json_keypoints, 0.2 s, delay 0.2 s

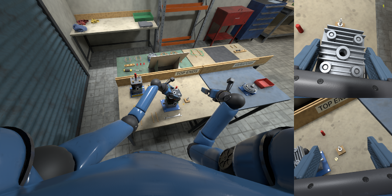R 521 -437 322, 78 -12 -62, -16 -99 0, 94. L 594 -228 198, 15 -75 -65, -98 -20 1, 87. Base. Head 0 56. Camera 102 0 851, 56 0 -83, 0 -100 0
{"right": {"points": [427.9, -422.6, 396.7, 529.8, -380.9, 322.7, 512.2, -493.0, 322.2]}, "left": {"points": [576.5, -138.4, 275.2, 541.3, -238.9, 198.1, 646.7, -217.9, 197.5]}, "base": [0.0, 0.0, 0.000], "head": [0.000, 0.977]}

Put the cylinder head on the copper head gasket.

{"right": {"points": [427.4, -422.4, 397.0, 529.4, -380.6, 323.0, 511.8, -492.8, 322.5]}, "left": {"points": [574.7, -138.2, 268.0, 545.2, -237.9, 190.8, 640.7, -218.1, 190.2]}, "base": [0.0, 0.1, 0.000], "head": [-0.001, 0.976]}
